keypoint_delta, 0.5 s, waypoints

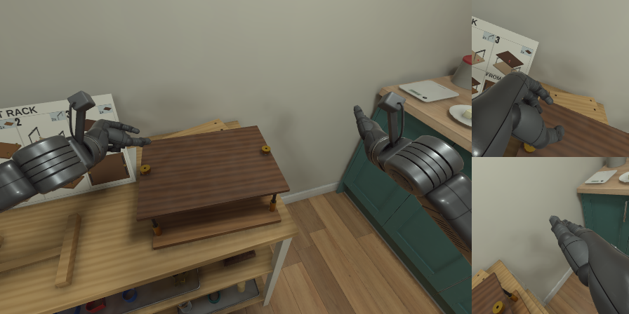R 235 346 431, -58 57 58, 71 0 70, 30, tips 56 104 74, 26 144 97, 5 153 102, -18 145 97, -40 122 85. L -235 346 436, 58 57 58, 71 0 -71, 24, tips 15 -20 124, 15 -74 126, 6 -44 74, -10 -40 66, -21 -39 59. Base. Head 0 44. Camera 1128, 0 69 72, 100 0 0

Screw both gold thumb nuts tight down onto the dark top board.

R502500500499501500499501500t500500500i500500500m500500500r500500500l500500500 L502500500t500500500i500500500m500500500r500500500l500500500 B502457620
